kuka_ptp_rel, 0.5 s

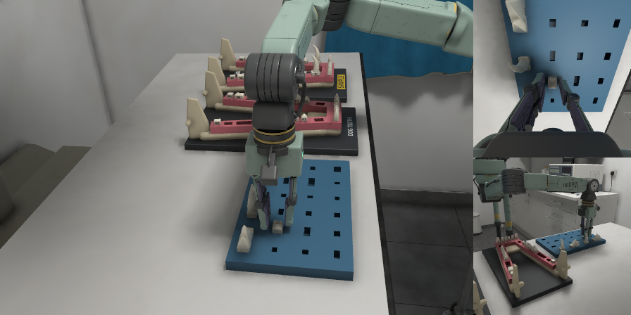R joints 5 104 -95 90 -76 85 -5, 655 355 53, 0 0 -100, -100 4 0, 27. Torso joints 617. Camera 599 960 538, 16 -84 -52, -99 -15 -7

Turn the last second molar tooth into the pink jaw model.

PTP_REL {A1 -0.11, A2 -0.73, A3 -0.77, A4 0.11, A5 -0.64, A6 -0.70, A7 0.09}
GRIP(11.7)
